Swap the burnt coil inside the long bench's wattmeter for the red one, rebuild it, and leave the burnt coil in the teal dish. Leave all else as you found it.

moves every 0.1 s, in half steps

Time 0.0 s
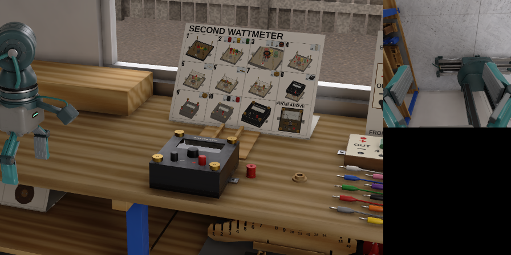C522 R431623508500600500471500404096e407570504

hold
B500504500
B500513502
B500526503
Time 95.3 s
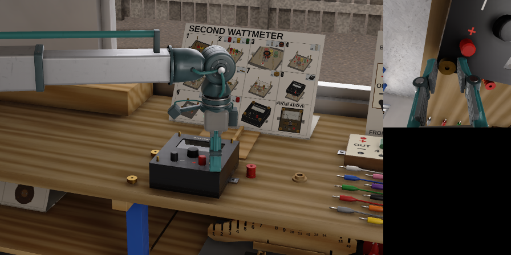C522 R518651580500600500500500600029e493594576

R500500500500550500500
R500500500500600500500
R500500500500640500500
R500500500500652500500
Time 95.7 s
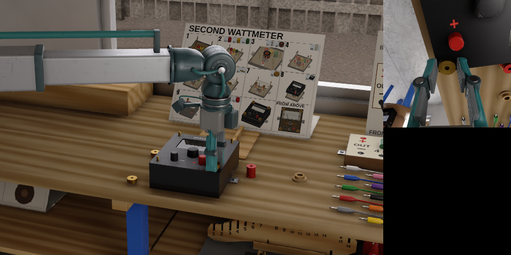C522 R518651580500600500542500591029e493594576

R500500500500654500500
R500500500500656500500
R500500500500656500500
R500500500500656500500
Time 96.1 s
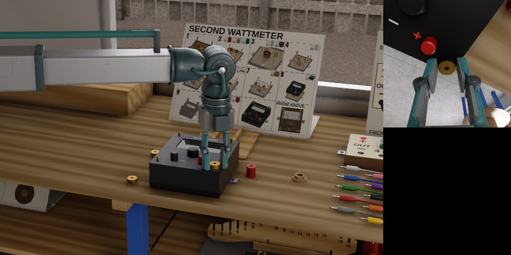C522 R518651580500600500599500513029e493594576

R500500500500656500500
R500500500500656500500
R500500500500656500500
R500500500500656500500
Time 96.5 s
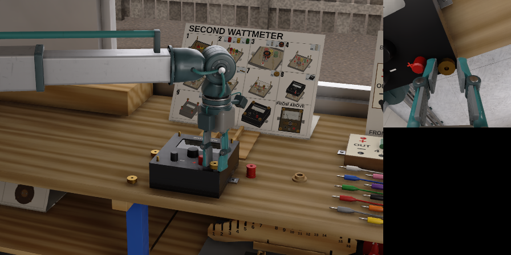C522 R518651580500600500572500431029e493594576

R500500500500656500500
R500500500500658500500
R500500500500658500500
R500500500500656500500
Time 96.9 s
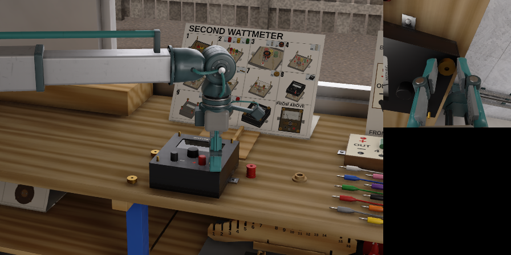C522 R518651580500600500491500400029e493594576

R500500500500656500500
R500500500499656499500
R500500500499656499500
R500500500500648500484
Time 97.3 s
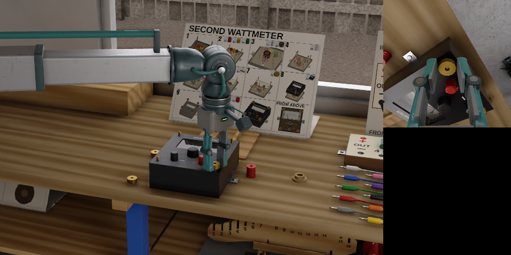C522 R518651580500600499423500436029e493594576

R500500500500610500500
R500500500500558500500
R500500500500478500500
R500500500500412500500
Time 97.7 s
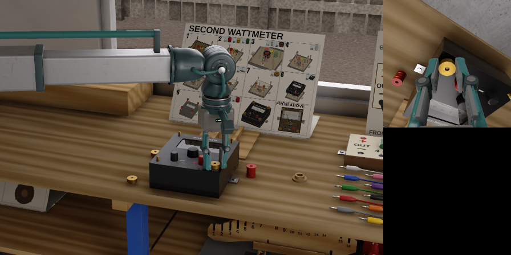C522 R517651580500600499405500468023e493594576

R500500500500368500500
R500500500500350500500
R500500500500344500500
R500500500501344501500
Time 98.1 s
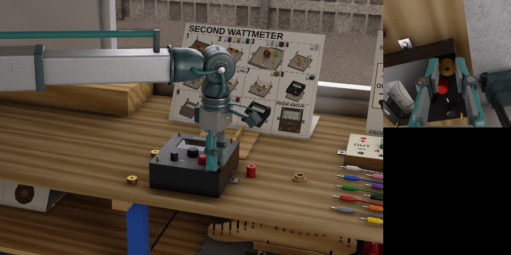C522 R518651580500600500461500408023e493594576

R500502500500344500500
R500502500499344501500
R500502500500344500500
R499502499499344501500
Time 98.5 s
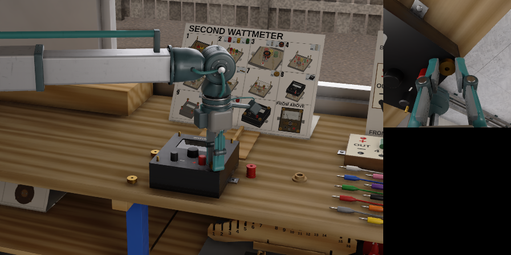C522 R518651580500600500548500412023e493594576

R499502499500344500500
R499502499499342501500
R501502499500342500500
R501502499500342500500
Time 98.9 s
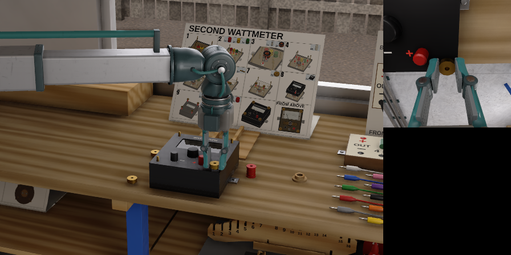C522 R517651580500600500599500483022e493594576

R501502499500344500500
R501502499500344500500
R501502499500344500500
R501502499500344500500
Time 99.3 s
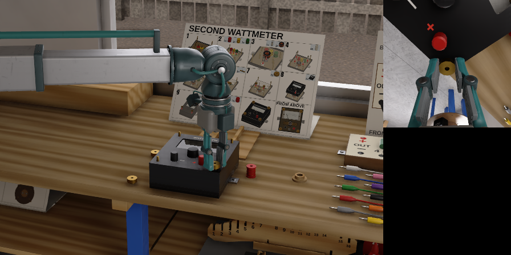C522 R517651580500600500582500557022e493594576

R501502499500344500500
R501500499500352500500
R501498499500390500500
R500494500500434500500
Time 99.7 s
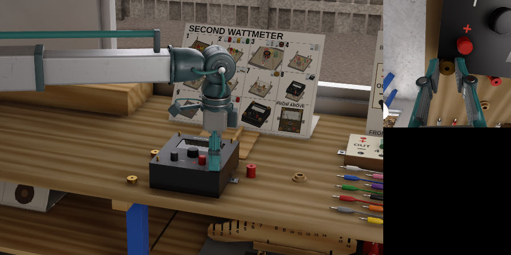C522 R517651580500600500508500600022e493594576

R500492500
R500494500499490499500
hold
hold
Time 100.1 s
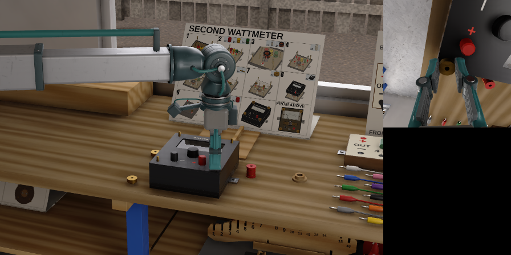C522 R517651580500600500500500600022e493593576

hold
R501484499500540500500
R503470500500580500500
R511462497500612500500
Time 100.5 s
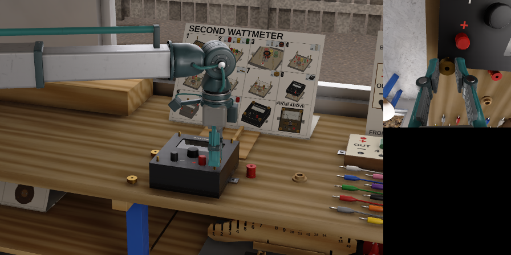C522 R518648580500600500526500597022e493592576

R521468493500622500500
R540486487500624500500
R553504483500624500500
R560528481500624500500
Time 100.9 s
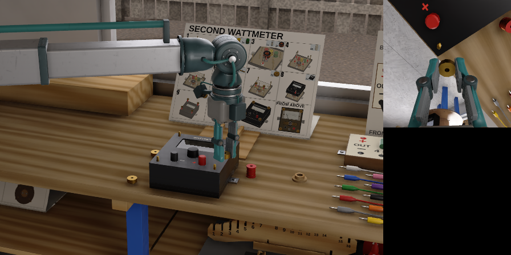C522 R524645578500600500583500556022e498588575

R557548481500624500500
R547566482500624500500
R534574486499624499500
R523572492500626497500
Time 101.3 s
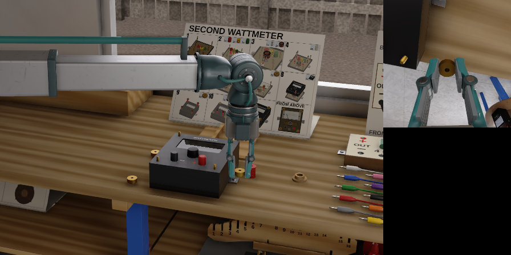C522 R532656575500600500599500488022e507597572

R513568496500626497500
R506556497501626499500
R501546499500618500500
R500538500500584500500
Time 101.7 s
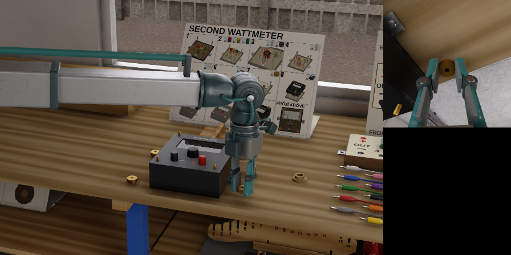C522 R533666575500600500568500427022e508606571

R501530501500546500511
hold
R500510500
hold
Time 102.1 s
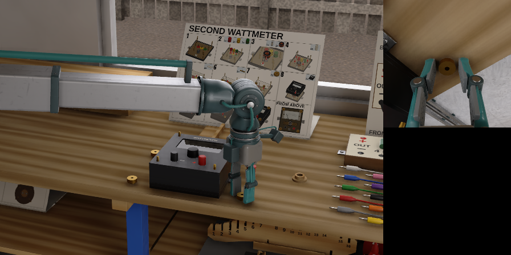C522 R533669575500600500558500419033e508610572

hold
R500500500
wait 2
R499472501500522500500
R496440504500542500505
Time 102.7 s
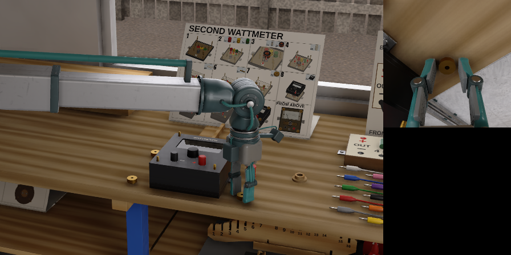C522 R533667575500600500554500416033e508609572

R483400514500558500500
R467374529500562500500
R441372548500564500500
R418384568500564500500
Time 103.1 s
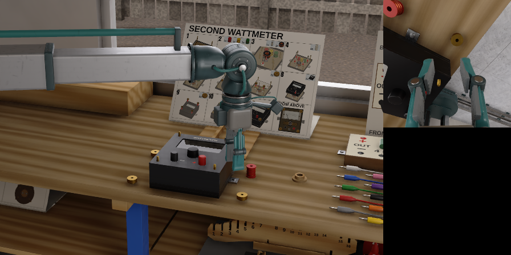C522 R528650579500600500526500403038e504593575

R397416586500564500500
R387450596500564500500
R398498584500564500500
R420538566501562501500
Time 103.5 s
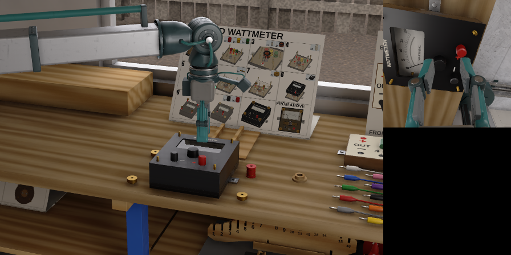C522 R509640595501600499484500401038e486583588

R454564539501544501500
R480568519
R494554506500508500500
R499538501500502500472
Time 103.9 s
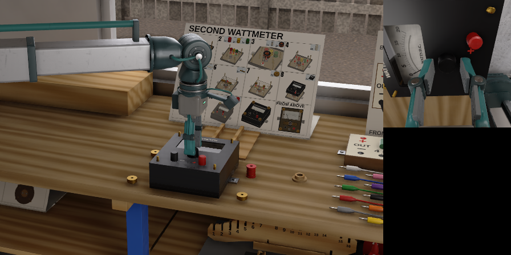C522 R505650598500600500470500405038e481592592

R500520500
hold
hold
hold
